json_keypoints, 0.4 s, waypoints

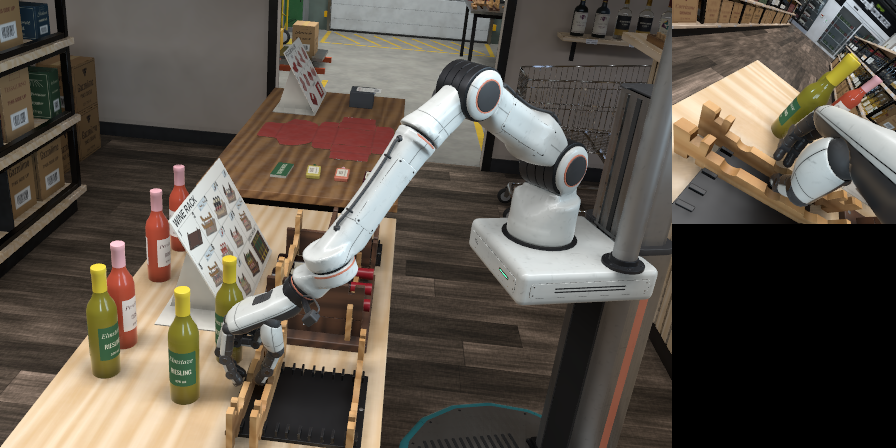R 745 229 59, 2 -1 -100, 95 -30 2, 19, tips 21 46 176, 33 87 178, 9 87 177, -14 57 94, -31 55 85. Base. Camera 849 1362 897, -20 -89 -41, -98 19 6
{"arm": {"points": [741.8, 230.1, 178.9, 725.9, 235.2, 58.4, 763.3, 223.4, 59.4], "thumb": [21.4, 46.3, 176.2], "index": [33.2, 87.2, 177.7], "middle": [9.3, 86.6, 177.4], "ring": [-14.0, 57.0, 93.6], "little": [-30.5, 55.3, 85.0]}, "base": [0.0, 0.0, 0.000]}

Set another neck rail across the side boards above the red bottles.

{"arm": {"points": [741.9, 229.9, 165.8, 730.6, 233.7, 45.4, 759.4, 224.6, 46.2], "thumb": [21.7, 51.1, 176.8], "index": [33.2, 83.3, 177.7], "middle": [9.3, 82.0, 177.4], "ring": [-14.0, 57.0, 94.6], "little": [-29.4, 55.3, 84.9]}, "base": [0.1, -0.1, 0.000]}
